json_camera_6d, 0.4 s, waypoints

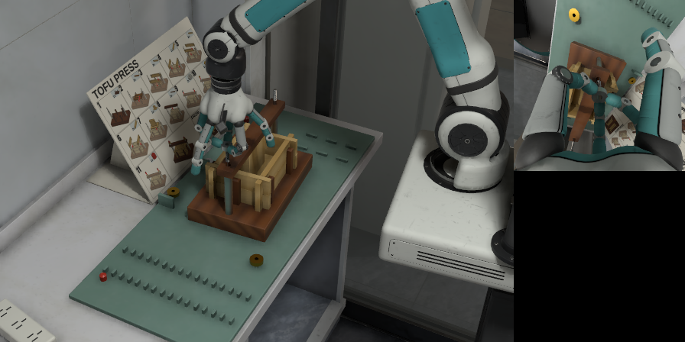R -62 -47 1646, -1 80 61, -54 -52 67, 19, tips 0 -17 132, 90 -29 145, 11 14 132, -10 14 132, -89 -29 145. Base. Camera 1960, 0 -79 -61
{"arm": {"position": [-0.062, -0.047, 1.646], "rotation": [-0.844, 0.319, -0.432, -0.537, -0.516, 0.668], "gripper": 0.019, "thumb": [0.000, -0.017, 0.132], "index": [0.090, -0.029, 0.145], "middle": [0.011, 0.014, 0.132], "ring": [-0.010, 0.014, 0.132], "little": [-0.089, -0.029, 0.145]}, "base": [0.000, 0.000, 0.000]}

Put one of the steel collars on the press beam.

{"arm": {"position": [-0.061, -0.037, 1.653], "rotation": [-0.844, 0.319, -0.432, -0.537, -0.516, 0.668], "gripper": 0.004, "thumb": [0.000, -0.012, 0.128], "index": [0.089, -0.029, 0.145], "middle": [0.008, 0.009, 0.129], "ring": [-0.008, 0.011, 0.129], "little": [-0.089, -0.029, 0.145]}, "base": [0.000, 0.000, 0.000]}
